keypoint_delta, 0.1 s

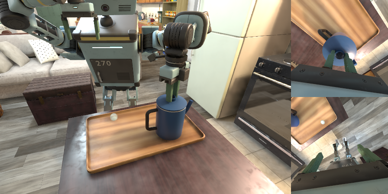R -263 111 680, 0 100 0, -100 0 1, 110. L 96 284 472, 0 100 -1, 65 1 76, 29. Base. Camera 1358, 0 52 85, 100 0 0

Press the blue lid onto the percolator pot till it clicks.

R500499500 L500508500481500478519500523 B500500500
